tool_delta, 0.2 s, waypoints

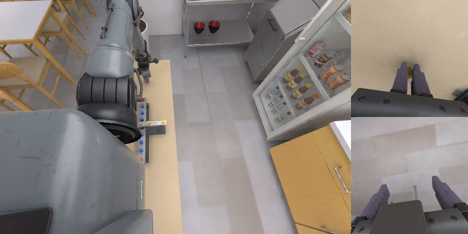R 377 728 -243, 21 98 2, 9 0 -100, 94. L -201 811 667, -5 100 -1, 37 1 -93, 14. Base. Head 85 65. Camera 1691, 0 90 43, 100 0 0

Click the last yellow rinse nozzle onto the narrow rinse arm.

R500500500 L494540479501500527486 B500500500 E499500
